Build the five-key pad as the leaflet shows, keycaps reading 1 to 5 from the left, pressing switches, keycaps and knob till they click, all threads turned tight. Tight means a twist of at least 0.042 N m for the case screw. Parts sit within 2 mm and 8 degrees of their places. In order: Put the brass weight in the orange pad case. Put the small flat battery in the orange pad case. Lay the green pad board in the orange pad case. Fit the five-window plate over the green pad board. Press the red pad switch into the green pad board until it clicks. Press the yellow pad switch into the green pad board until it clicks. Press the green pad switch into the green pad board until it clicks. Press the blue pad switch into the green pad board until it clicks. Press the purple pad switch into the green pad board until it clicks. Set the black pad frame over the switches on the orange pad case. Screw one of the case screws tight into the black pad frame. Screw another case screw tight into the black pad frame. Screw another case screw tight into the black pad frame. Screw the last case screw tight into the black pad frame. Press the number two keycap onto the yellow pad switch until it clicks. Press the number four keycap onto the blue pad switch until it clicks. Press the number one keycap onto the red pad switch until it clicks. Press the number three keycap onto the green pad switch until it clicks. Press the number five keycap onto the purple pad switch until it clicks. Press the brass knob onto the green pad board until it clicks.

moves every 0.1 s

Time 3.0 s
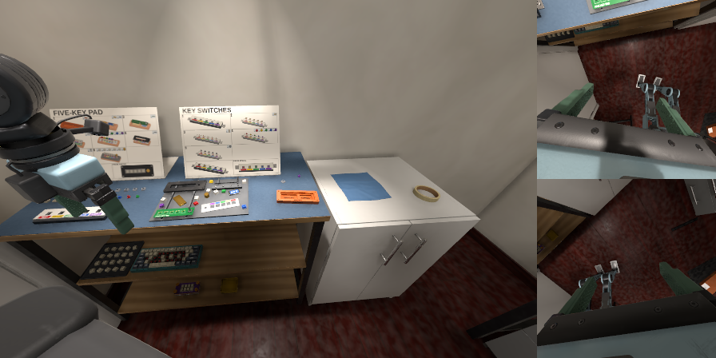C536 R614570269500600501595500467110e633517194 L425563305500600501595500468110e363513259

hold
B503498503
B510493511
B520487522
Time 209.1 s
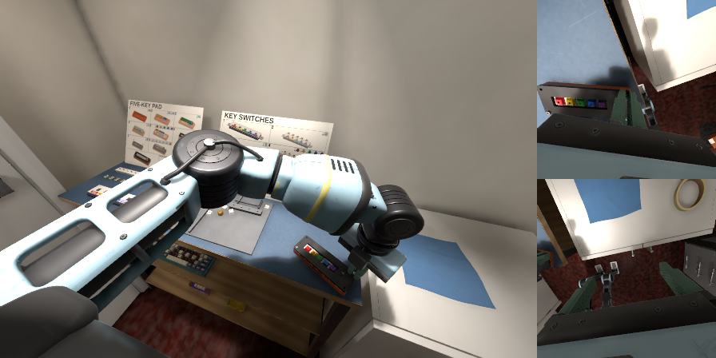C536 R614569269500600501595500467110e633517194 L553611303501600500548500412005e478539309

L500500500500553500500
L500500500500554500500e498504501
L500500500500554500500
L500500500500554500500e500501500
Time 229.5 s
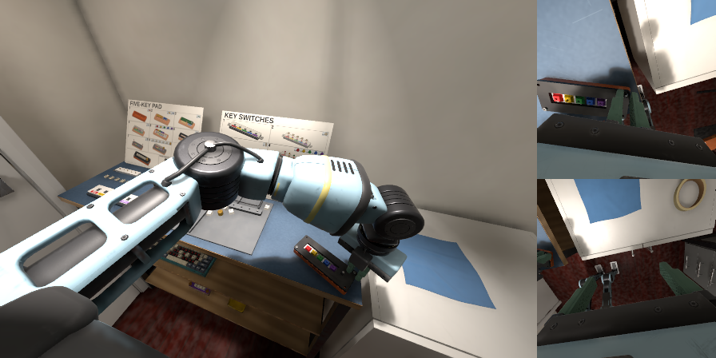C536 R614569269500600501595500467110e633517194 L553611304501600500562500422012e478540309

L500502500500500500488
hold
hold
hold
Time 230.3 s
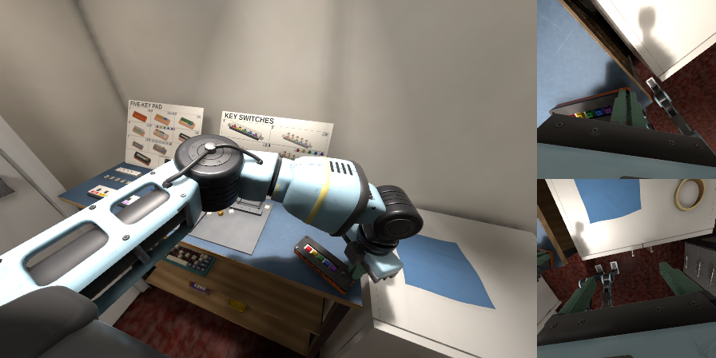C536 R614569269500600501595500467110e633517194 L553611304501600500518500402005e478541309

L500501500500550500500e498504501
L500501500500550500500
L500501500500549500500e501502500
L500501499500550500500
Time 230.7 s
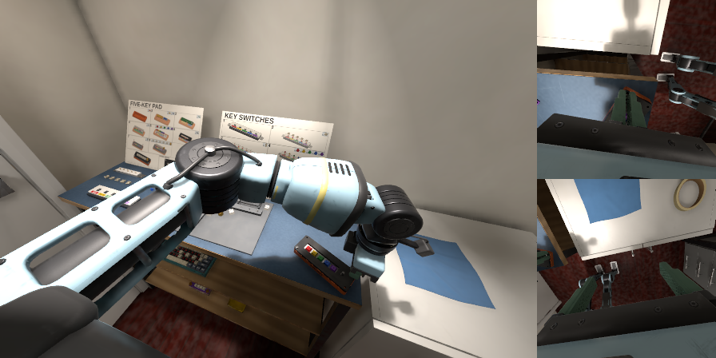C536 R614569269500600501595500467110e633517194 L553611304501600500445500417005e478542309

L500501499500549500500
L500501499500550500500e498504501
L500501499500550500500
L500501499500549500500e500501500
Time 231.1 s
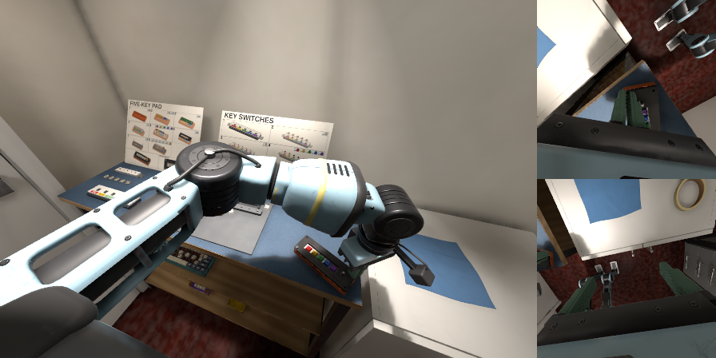C536 R614569269500600501595500467110e633517194 L553611304501600500403501477005e477544310

L500501499500549500500
L500501499500549500500
L500501500500550500500e500502500
L500501500500550500500
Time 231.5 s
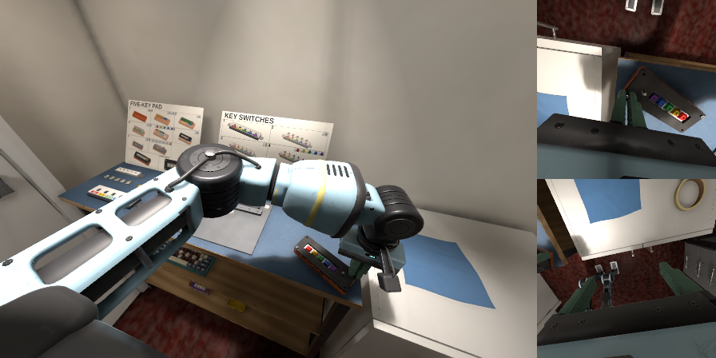C536 R614569269500600501595500467110e633517194 L553612304501600500413501550005e478545310

L500501500500538500500
L500501500500518500500
hold
L500501500500501500500
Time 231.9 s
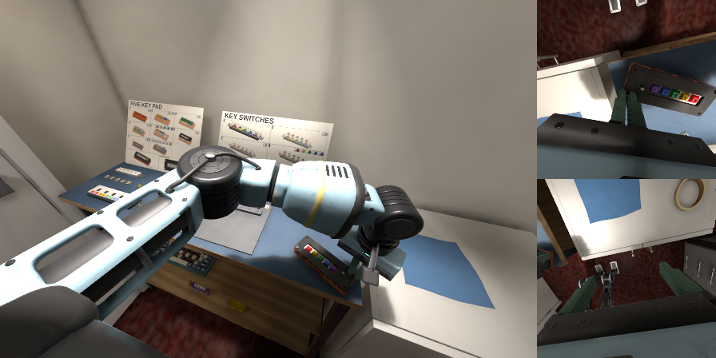C536 R614569269500600501595500467110e633517194 L553612304501600500429501570005e477546310

hold
hold
L500501500500519500500
L500501501500538500500e500500500
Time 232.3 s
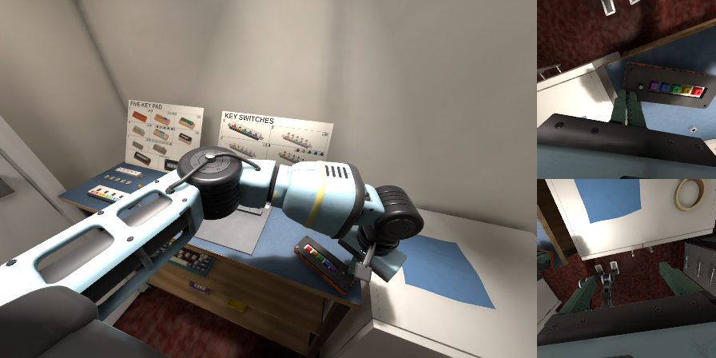C536 R614569269500600501595500467110e633517194 L553612304501600500445500583005e477546310

L500501501500544500500
L500501500500542500500
L500501500500527500500
hold
